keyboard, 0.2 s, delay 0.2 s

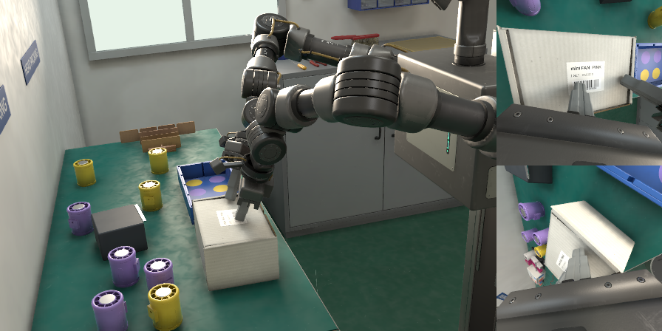R -82 580 1209, -35 78 -51, 44 62 65, 0. L -57 579 1103, -32 91 26, 9 -24 97, 0. Base. Camera 697, -3 39 92, 100 7 0

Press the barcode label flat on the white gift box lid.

L> a4 f1 w20
